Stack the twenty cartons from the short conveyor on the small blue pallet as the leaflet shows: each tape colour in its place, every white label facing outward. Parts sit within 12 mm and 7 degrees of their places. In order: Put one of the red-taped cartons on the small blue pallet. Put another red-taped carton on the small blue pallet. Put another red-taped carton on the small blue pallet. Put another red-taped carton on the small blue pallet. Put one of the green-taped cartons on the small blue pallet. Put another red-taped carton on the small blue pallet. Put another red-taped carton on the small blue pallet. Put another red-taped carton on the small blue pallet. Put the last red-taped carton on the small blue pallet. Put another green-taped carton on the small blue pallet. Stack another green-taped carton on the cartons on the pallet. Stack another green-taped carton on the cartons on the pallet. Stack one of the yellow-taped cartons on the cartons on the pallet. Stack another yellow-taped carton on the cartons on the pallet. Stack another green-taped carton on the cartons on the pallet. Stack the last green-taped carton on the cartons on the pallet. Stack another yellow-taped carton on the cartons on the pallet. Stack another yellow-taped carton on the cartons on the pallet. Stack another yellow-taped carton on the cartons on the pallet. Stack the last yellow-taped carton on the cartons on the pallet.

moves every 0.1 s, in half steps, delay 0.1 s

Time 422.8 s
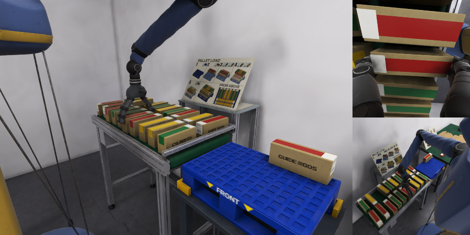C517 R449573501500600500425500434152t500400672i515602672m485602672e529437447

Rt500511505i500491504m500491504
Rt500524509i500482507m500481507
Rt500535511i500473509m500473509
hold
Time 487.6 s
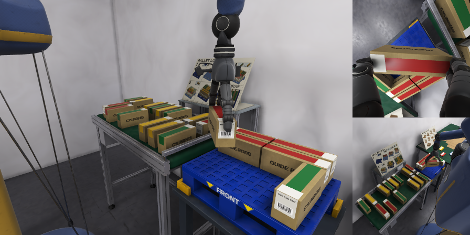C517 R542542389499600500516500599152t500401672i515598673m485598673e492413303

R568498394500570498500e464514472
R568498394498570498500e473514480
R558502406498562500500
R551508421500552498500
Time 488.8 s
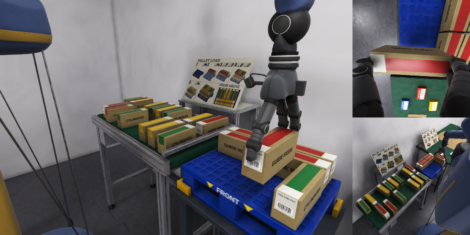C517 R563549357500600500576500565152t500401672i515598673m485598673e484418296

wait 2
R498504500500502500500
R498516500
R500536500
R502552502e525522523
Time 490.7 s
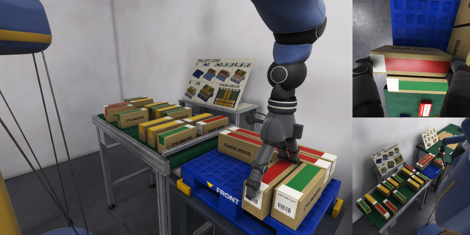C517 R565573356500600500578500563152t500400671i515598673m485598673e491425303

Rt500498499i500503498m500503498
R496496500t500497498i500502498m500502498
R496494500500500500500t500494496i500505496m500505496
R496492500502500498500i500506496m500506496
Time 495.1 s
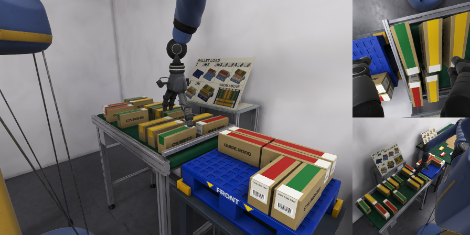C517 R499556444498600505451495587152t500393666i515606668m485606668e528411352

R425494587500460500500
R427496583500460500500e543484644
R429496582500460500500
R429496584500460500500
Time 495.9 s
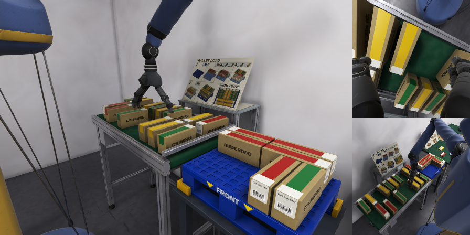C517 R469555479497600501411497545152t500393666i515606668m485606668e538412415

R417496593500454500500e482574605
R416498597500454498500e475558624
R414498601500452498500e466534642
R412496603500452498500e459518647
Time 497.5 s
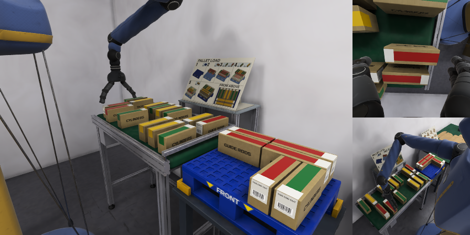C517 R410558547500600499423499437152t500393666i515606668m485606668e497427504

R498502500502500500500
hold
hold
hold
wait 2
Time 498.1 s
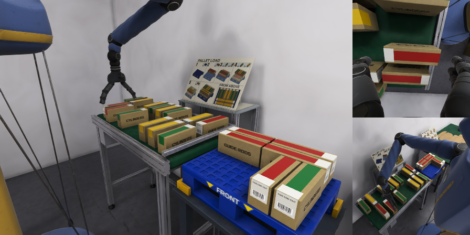C517 R410559548500600500423500437152t500393666i515606668m485606668e497427504

R498498496
hold
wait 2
R496506498
R496516498
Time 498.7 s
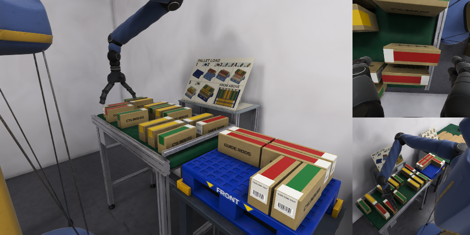C517 R410559547500600500423500437152t500393666i515606668m485606668e497428503

R496530496
R496540498
R496546498
R498544498
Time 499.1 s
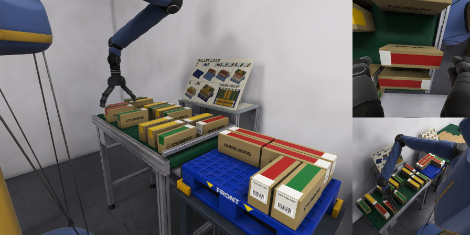C517 R410566547500600500423500437152t500393666i515606668m485606668e496433503

R500534498e494518500
R498520498e496510500
R498506500
R498500498
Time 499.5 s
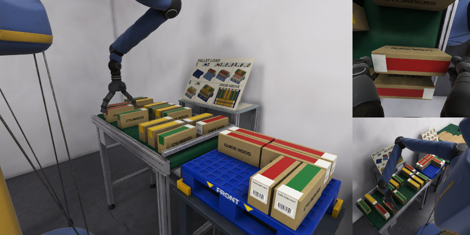C517 R410573547500600500423500437152t500393666i515606668m485606668e495436504

hold
hold
Rt500504502i500497502m500493504
R498500500t500511508i500490508m500485509
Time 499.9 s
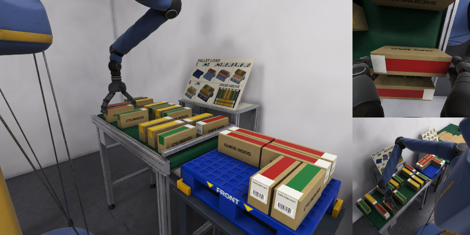C517 R410573547500600500423500437152t500393667i515605668m485606669e495436503

Ri500490507
Rt500510506i500489507m500496502
Rt500504501i500496501m500494502
Rt500516506i500487505m500485506
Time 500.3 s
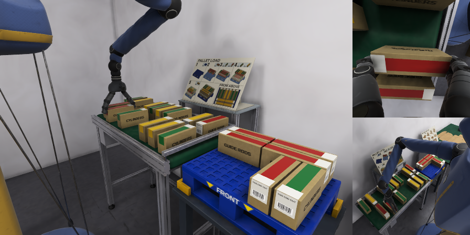C517 R410573547500600500423500437152t500399671i515600673m485600672e495436503

Rt500528510i500477508m500474509
Rt500532511i500474509m500471510
R498498498
R498492498
R498484498
R498464500
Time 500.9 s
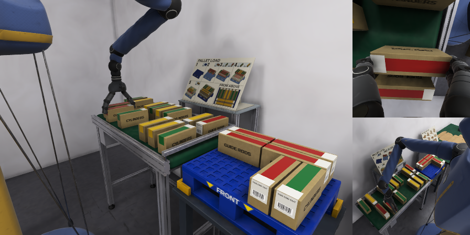C517 R410573547500600500423500437152t500401672i515598673m485598673e495436503

R496438500
R496408498
R500392494500502498500e520434497
R511392485500508498500e523434489
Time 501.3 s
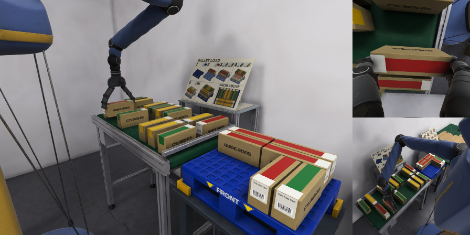C517 R410559547500600500422500437152t500401672i515598673m485598673e498426503

R522404473498514500500e534442472
R541424453498524500500e551452449
R556444437498534500500e562470428
R573468417498544500500e572482405
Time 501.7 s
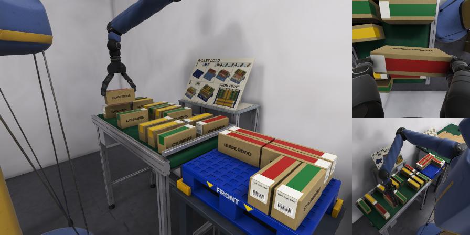C517 R417542540500600501415500448152t500401672i515598673m485598673e508416493

R585486407500550500500e577494385
R590494400500552500500e574502371
R590498398498552500500e572504361
R590498398498552500500e565500354
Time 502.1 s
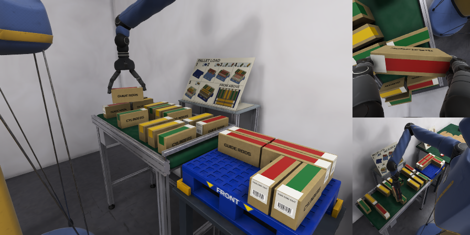C517 R436540520500600501402500482152t500401672i515598673m485598673e524416467

R590496398500554500500e557494346
R586496403500552500500e547492345
R586498403498552500500e540490339
R584496405498550500500t500530510m500471510e530488338
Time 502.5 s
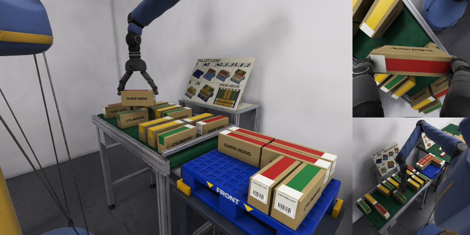C517 R455540500500600501402499521152t500401672i515598673m485598673e535414435

R584498403498550498500
R582496399500550498500
R578496399500550500500
R576496395500550500500
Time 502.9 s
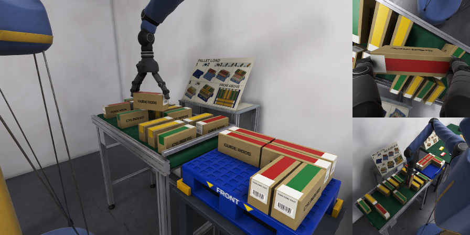C517 R474541479500600500417500555152t500401672i515598673m485598673e538413399

R574496393498550498500
R572496394498550498500
R572496396500550498500
R572496394500552500500
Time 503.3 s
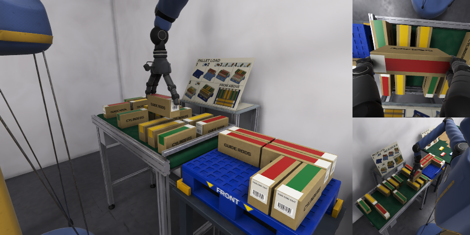C517 R490541457500600500443500582152t500401672i515598673m485598673e532410365

R573496389500552500500
R573496389500552498500i500477508e431486358
R575496387500552498500
R573496389500554498500
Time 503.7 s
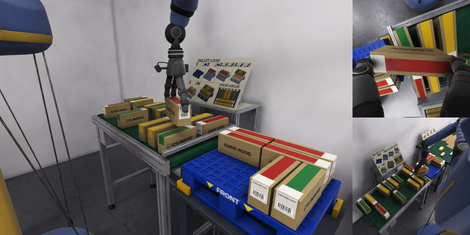C517 R507542434500600500478500598152t500401672i515598673m485598673e519407335

R575498385498554498500
R577496387500554498500
R575494389500552500500e427496412
R575496387500552500500e431504422
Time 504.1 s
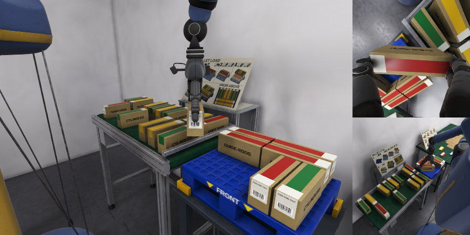C517 R524542410500600500518500598152t500401672i515598673m485598673e504404314

R573496389500552498500e442502437
R575496389498554498500e451498451
R574498393500552498500e460502460
R566502404500546498500e470502472
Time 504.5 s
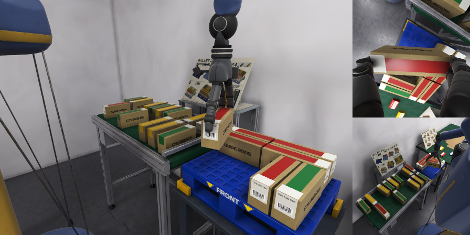C517 R540543387500600500554500584152t500401672i515598673m485598673e493404303

R555508419498538498500e481508485
R542510439498530498500
R528512460500520498500
R515510479500510498500
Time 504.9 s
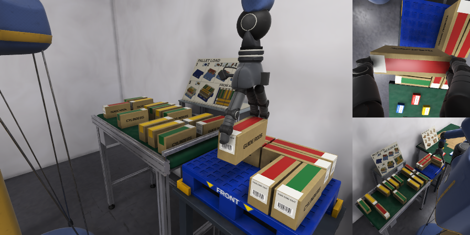C517 R552546371500600500575500567152t500401672i515598673m485598673e489405299

R504508492
R500502500
R498498502
hold
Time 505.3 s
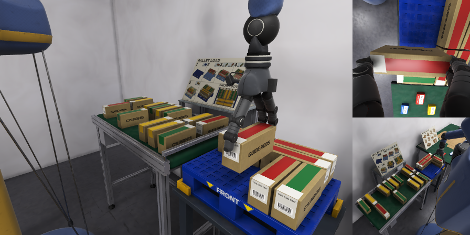C517 R553549369500600500576500565152t500401672i515598673m485598673e490406300

hold
hold
R496494500500502500500i500478508m500470510
hold
R498502502
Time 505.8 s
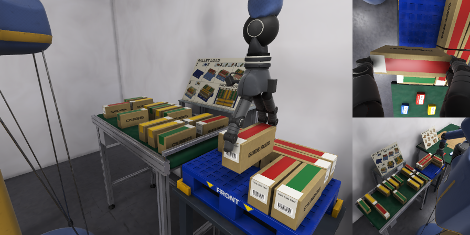C517 R553549369500600500577500564152t500401672i515598673m485597673e489406300

R498516502
R498536502e523516521
R500554502500502500500e532522528
R502564500e532522530
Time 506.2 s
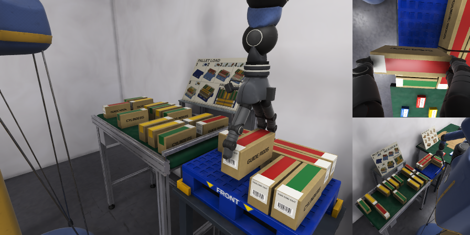C517 R553557369500600500577500564152t500401672i515598673m485597674e493408303

R502564500500502500500e532526532
R502552498
R502540496
R500526494
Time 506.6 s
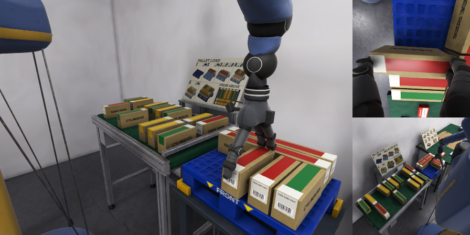C517 R554571368499600500578501563152t500401672i515598673m485597674e498411308

R500514496
R498504498
R498500498
hold
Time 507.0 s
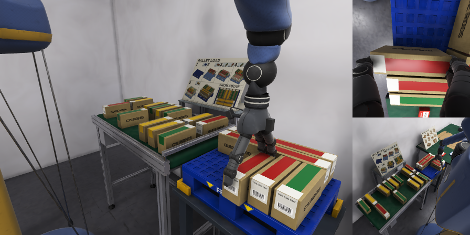C517 R554573368500600500578500563152t500401672i515597673m485597673e499412309

hold
R498502500t500523508i500484506m500478508
R498500500t500507503i500495502m500493503
R498498500t500499500i500501500m500501500
Rt500498499i500502499m500502499
R498496500t500498498i500503498m500503498
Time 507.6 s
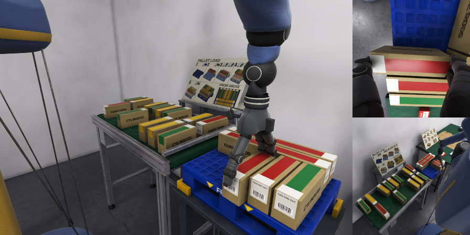C517 R554573368500600500578500563152t500397670i515600672m485600673e499412309

R498494500t500497498i500504497m500503497
R496492500502500498500t500495496i500506495m500505496
R496490500506500494500i500505497
R496486498509500487500t500497498
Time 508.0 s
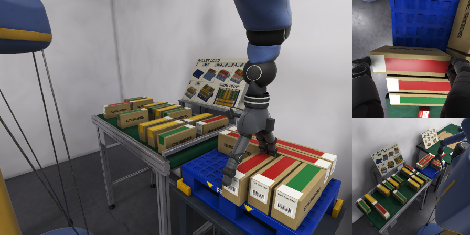C517 R554572368502600502578497563152t500393667i515605668m485604669e497412307

R498484500511500485500t500499500m500502499
R506486506509500487500
R515490515508500492500
R523496523
